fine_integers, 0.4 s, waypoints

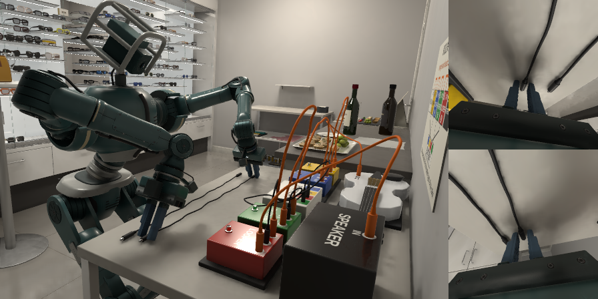R 449 -308 835, 1 -51 -86, 100 2 0, 18. L 441 258 835, 0 49 -87, -100 -2 -1, 18. Base. Camera 915 -787 1179, -49 84 -22, 86 51 4
44920,-30763,83542,19023,19368,-5155,1761,44060,25800,83544,-19484,19105,5065,1756,0,0,0

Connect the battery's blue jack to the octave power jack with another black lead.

44931,-30765,83143,19046,19436,-5222,127,44062,25801,83243,-19482,19104,5067,156,3,-26,1
